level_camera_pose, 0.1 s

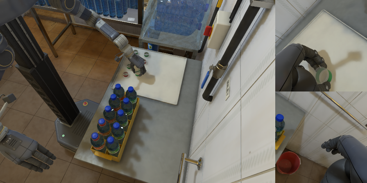R -346 637 181, 0 100 0, 92 0 -40, 96, tips 15 -12 123, 21 106 124, 4 106 125, -13 107 122, -28 104 102. L -7 930 780, 0 100 0, -90 0 43, 26, tips 15 -27 124, 24 -67 125, 6 -69 125, -10 -41 62, -21 -39 56. Base. Camera 995, -1 83 56, 100 1 0
R413659295500600500592500460096t500500500i500500500m500500500r500500500l500500500 L498733445500600500410500543026t500500500i500500500m500500500r500500500l500500500 B500500500

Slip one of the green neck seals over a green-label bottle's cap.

L498721443500600500410500544012t501486497i499506498m500508497r500500497l500500499
